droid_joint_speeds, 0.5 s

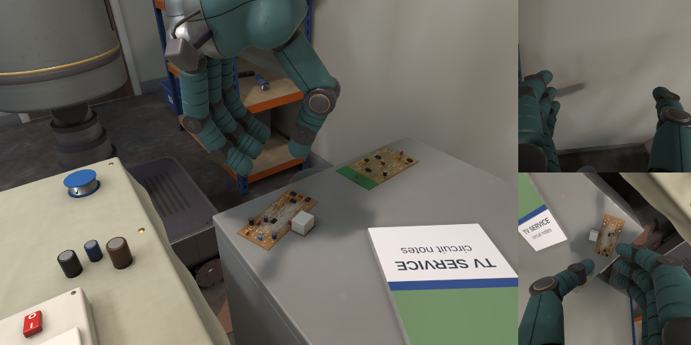R joints 67 34 -13 117 70 16 88, 228 -728 804, 22 -3 -97, -59 79 -16, 42, tips 0 -36 232, 37 34 235, 0 34 235, -37 34 235. L joints 32 69 48 127 -5 -70 48, 805 -51 1117, 94 -30 -18, -20 -89 42, 202, tips 0 120 232, 37 -117 234, 0 -117 234, -37 -117 234. Torso joints 172. Camera 9 -1088 1034, 40 73 -55, 86 -51 -6

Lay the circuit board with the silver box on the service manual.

[-0.72, 0.34, -0.65, -0.24, -0.54, 0.14, 1.48, 0.79, 0.000, 0.000, 0.000, 0.000, 0.000, 0.000, 0.000, 0.000, 0.000, 0.000, 0.000, 0.000, 0.00, 0.00, 0.00, 0.00, 0.00, 0.00, 0.00, 0.00, 0.000, 0.000, 0.000, 0.000, 0.000, 0.000, 0.000, 0.000, 0.000, 0.000, 0.000, 0.000, 0.000]
